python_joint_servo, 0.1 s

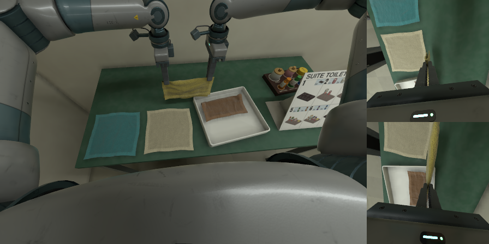R joints 107 36 -113 107 104 -76 -24, 564 -186 200, -8 0 -100, 100 -1 -8, 6. L joints 95 18 -96 98 -82 86 -11, 564 17 200, -8 0 -100, 100 0 -8, 5. Torso joints 741. Base. Head -7 63. Camera 119 -8 645, 45 -5 -89, -12 -99 0
right.servo_j([1.867, 0.637, -1.977, 1.870, 1.809, -1.323, -0.423])
right.gripper.move(0.006)
left.servo_j([1.653, 0.320, -1.670, 1.716, -1.430, 1.496, -0.188])
left.gripper.move(0.005)
torso.move(0.741)
base.move(0.000, 0.000, 0.000)
head.move(-0.121, 1.100)

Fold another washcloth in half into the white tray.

right.servo_j([1.893, 0.738, -1.999, 1.979, 1.818, -1.336, -0.445])
right.gripper.move(0.007)
left.servo_j([1.655, 0.256, -1.667, 1.769, -1.395, 1.486, -0.049])
left.gripper.move(0.004)
